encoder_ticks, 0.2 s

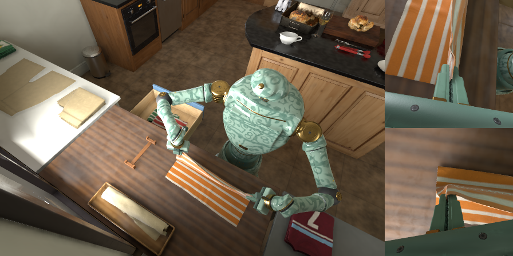R joints 83 57 -66 115 -140 134 166, 439 -276 933, -11 -1 -99, -36 93 3, 2. L joints 54 46 -39 113 -119 106 -69, 447 149 916, -9 -61 -79, -99 0 12, 2. Torso joints 255. Base. Camera 862 57 1920, -50 -30 -81, -54 84 2
2991,2698,1301,3355,454,3573,3933,2,2666,2576,1610,3332,692,3249,1263,2,255,0,0,2048

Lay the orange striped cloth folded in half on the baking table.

2992,2670,1285,3299,442,3578,3941,2,2682,2557,1590,3273,700,3257,1234,4,255,0,0,2048
